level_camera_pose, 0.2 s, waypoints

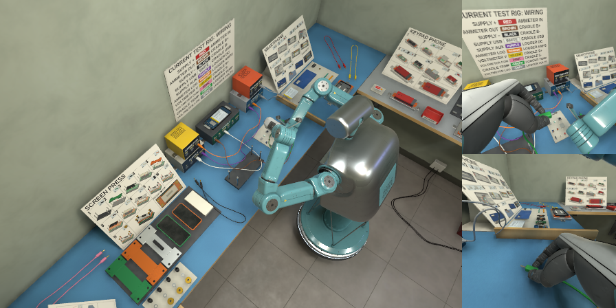R 305 1460 1136, -35 77 53, 84 0 55, 0, tips 17 35 124, 17 55 125, 7 44 71. L 205 1177 890, 36 82 44, 77 0 -64, 1, tips 16 -34 124, 16 -56 126, 7 -45 62. Base. Camera 1474, -1 85 53, 100 1 0
R576865534465577553584500555000t500500500i500500500m500500500 L551794473536582544577500436001t500500500i500500500m500500500 B500500500

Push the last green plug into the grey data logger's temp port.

Rt501519494i502483493m500500498 L551794473536582544577500436000t501494498i501509497
